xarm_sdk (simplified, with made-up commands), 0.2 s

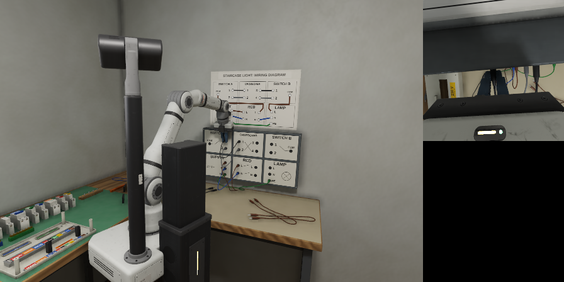R 137 -642 314, 9 -33 -94, -96 -27 0, 10. Base. Camera -730 605 556, 61 -78 -16, -79 -62 2
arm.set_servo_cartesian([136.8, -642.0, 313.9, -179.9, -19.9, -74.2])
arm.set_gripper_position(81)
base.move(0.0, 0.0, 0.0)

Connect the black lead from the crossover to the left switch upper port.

arm.set_servo_cartesian([137.9, -647.8, 314.7, -180.0, -21.9, -74.3])
arm.set_gripper_position(4)
base.move(-0.1, 0.0, 0.0)
